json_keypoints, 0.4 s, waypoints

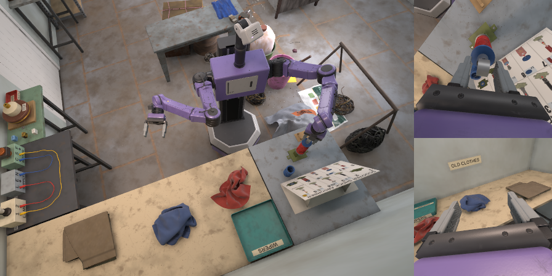R 385 -561 318, 97 -24 -10, -24 -97 4, 94. L 559 286 244, 1 0 -100, 66 75 0, 46. Base. Camera 995 -277 1488, -41 0 -91, 17 98 -8
{"right": {"points": [269.5, -532.1, 330.0, 399.1, -506.1, 316.5, 371.5, -616.6, 320.5]}, "left": {"points": [558.1, 285.7, 364.0, 580.5, 310.6, 244.1, 537.2, 261.0, 243.8]}, "base": [0.0, 0.0, 0.000]}

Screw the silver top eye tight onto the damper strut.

{"left": {"points": [558.2, 285.7, 363.8, 565.5, 293.3, 243.9, 552.3, 278.3, 243.8]}, "base": [-0.1, 0.0, 0.000]}
